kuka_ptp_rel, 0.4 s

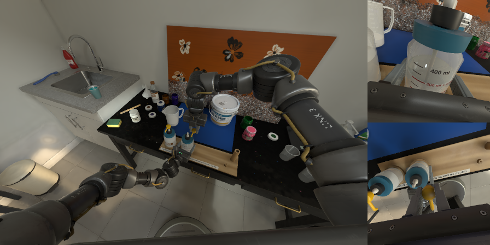R joints 99 6 -113 80 -70 12 8, 568 -85 227, 0 -1 -100, -41 -91 1, 24. L joints 43 6 -113 61 50 -22 -117, 594 -57 59, 84 -53 -14, -53 -85 0, 79. Torso joints 811. Base. Head -3 46. Camera 131 -4 748, 69 -4 -72, -5 -100 0

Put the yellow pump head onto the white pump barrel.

R: PTP_REL {A1 -1.62, A2 -4.72, A3 -1.23, A4 -8.03, A5 0.55, A6 1.75, A7 -2.68}
R: GRIP(16.4)
L: GRIP(74.9)
